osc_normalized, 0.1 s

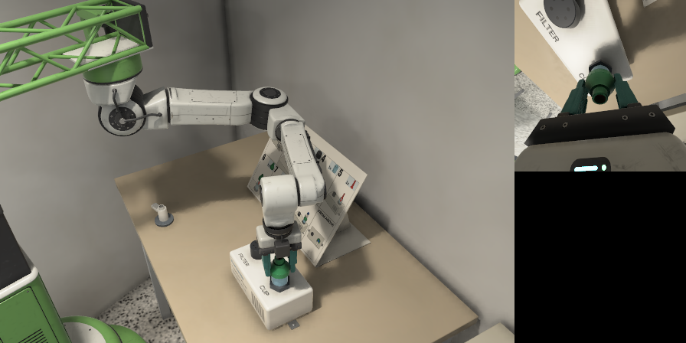R 419 -462 907, 0 0 -100, 84 -54 0, 49. Base. Camera -114 -1020 1758, 53 61 -59, 73 -68 -5

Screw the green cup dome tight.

[0.000, 0.000, 0.000, 0.000, 0.000, 0.000, -0.33, 0.000, 0.000, 0.000]
